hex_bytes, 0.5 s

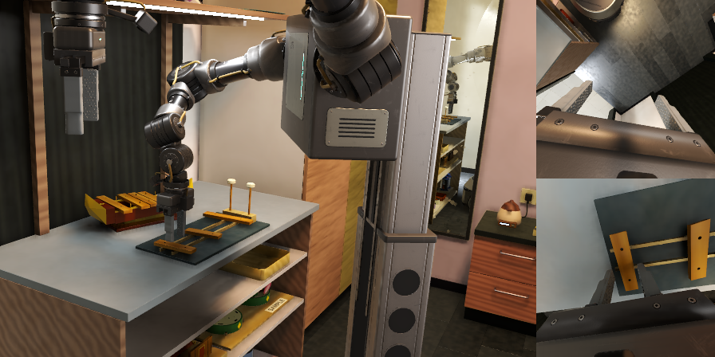R -223 528 1449, 0 100 0, 43 0 90, 41. L -247 121 776, 0 100 0, 13 0 -99, 110. Base. Camera 588, 1 24 97, 100 -5 0

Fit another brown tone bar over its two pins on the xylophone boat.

8028038FC800800800A09800800800800800800000800800800
